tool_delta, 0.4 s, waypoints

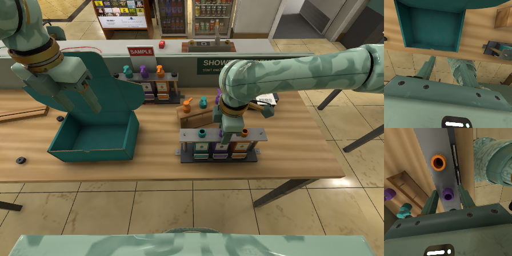R 100 423 275, -1 100 2, 1 2 -100, 48. L -270 292 268, 0 100 0, 100 0 -9, 60. Base. Head 0 55. Camera 1353, 0 82 57, 100 0 0

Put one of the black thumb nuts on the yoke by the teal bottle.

R500500501499500500516 L500500500 B500500500
